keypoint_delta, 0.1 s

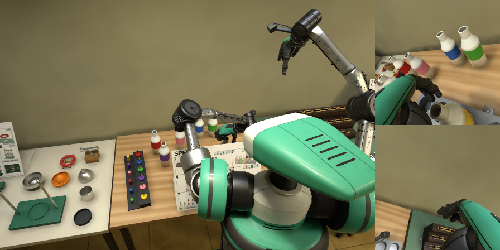R 378 444 869, 0 100 0, 18 0 98, 96, tips 15 -12 123, 21 106 124, 4 106 125, -13 107 122, -28 104 102. L 200 893 894, 0 100 1, 84 1 -54, 61, tips 16 -8 125, 24 -84 126, 6 -84 126, -10 -42 57, -22 -41 52. Base. Camera 1049, 0 66 75, 100 0 0

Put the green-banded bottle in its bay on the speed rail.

R500500500 L498452508502501494498501506t499502500i500497500m500497500r500501504l501502505
